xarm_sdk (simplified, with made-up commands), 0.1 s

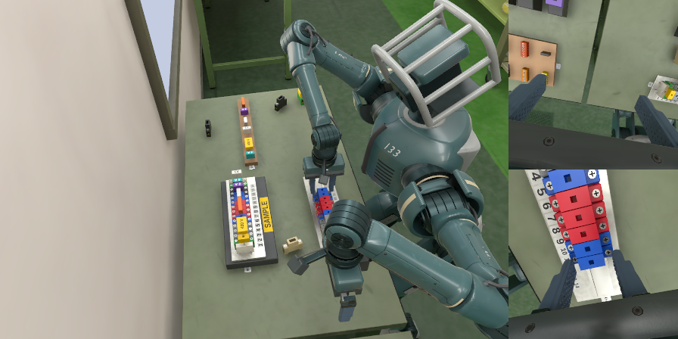R 270 -25 63, 0 0 -100, 100 1 0, 46. L 338 402 279, 0 -1 -100, -1 -100 1, 110. Base. Camera 481 772 1028, -1 -68 -73, -99 9 -7
right.set_servo_cartesian([270.1, -24.6, 62.6, -179.9, 0.2, 90.3])
right.set_gripper_position(352)
left.set_servo_cartesian([337.6, 401.5, 278.8, 179.5, 0.1, -0.4])
left.set_gripper_position(850)
base.move(0.0, 0.0, 0.0)

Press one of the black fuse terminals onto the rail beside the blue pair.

right.set_servo_cartesian([283.7, -40.2, 82.6, -180.1, -0.2, 86.3])
right.set_gripper_position(362)
left.set_servo_cartesian([337.7, 401.4, 279.1, 179.5, 0.1, -0.4])
base.move(0.0, -0.1, 0.0)
